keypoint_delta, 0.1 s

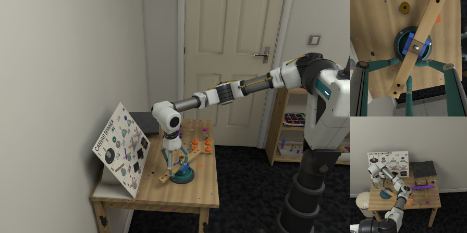R -4 829 941, 7 100 7, 70 0 -71, 49, tips 0 -35 199, 20 15 198, -28 18 199. Base. Camera 900, 0 50 87, 100 0 0

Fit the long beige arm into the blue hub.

R500500502491501503504500490t500502500i517502503m497498501 B500500500
